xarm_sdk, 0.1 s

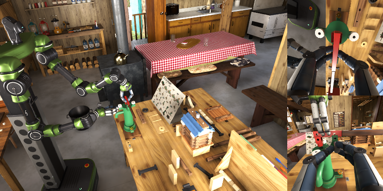R 599 -43 307, 95 30 0, 30 -95 0, 4, tips 0 -11 145, 12 9 146, -12 12 146. L 683 20 336, -4 -5 -100, 96 29 -5, 6, tips 0 12 145, 12 -11 146, -12 -11 146. Base. Camera 844 -1280 1190, -2 84 -54, 100 -2 -7
right.set_servo_cartesian([599.4, -42.9, 306.7, -172.7, -89.9, 10.1])
right.set_gripper_position(28)
right.move_thumb(0.0, -10.6, 145.3)
right.move_index(11.5, 9.1, 146.4)
right.move_middle(-11.5, 12.5, 146.2)
left.set_servo_cartesian([683.3, 20.1, 336.2, -177.2, 2.1, 106.9])
left.set_gripper_position(38)
left.move_thumb(0.0, 12.0, 144.7)
left.move_index(11.5, -11.0, 145.8)
left.move_middle(-11.5, -10.6, 145.6)
base.move(0.0, 0.0, 0.0)

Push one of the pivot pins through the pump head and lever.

right.set_servo_cartesian([599.3, -43.0, 306.9, -198.3, -89.9, 35.7])
right.set_gripper_position(0)
right.move_thumb(0.0, -2.9, 142.4)
right.move_index(11.5, 4.7, 144.9)
right.move_middle(-11.5, 3.0, 142.5)
left.set_servo_cartesian([683.7, 20.0, 330.4, -177.5, 1.6, 106.9])
left.set_gripper_position(0)
left.move_thumb(0.0, -10.9, 133.1)
left.move_index(11.5, 10.6, 134.9)
left.move_middle(-11.5, 12.6, 132.3)
base.move(0.1, 0.1, 0.0)
